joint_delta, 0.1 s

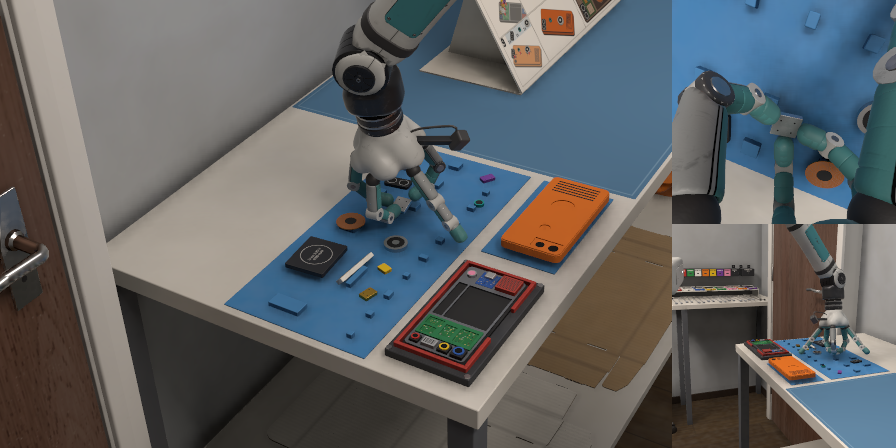R joints -16 64 77 -19 45 -34, 657 115 16, 0 -24 -97, 43 88 -21, 23, tips 0 -19 132, 110 -36 132, 12 16 133, -12 16 133, -106 -35 135. Torso joints 818. Base. Camera -211 1068 874, 60 -57 -57, -72 -69 -6

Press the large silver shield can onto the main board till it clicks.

R498490503502507499497t500501499i501500499m499499499r501499499l497499497 B500500500
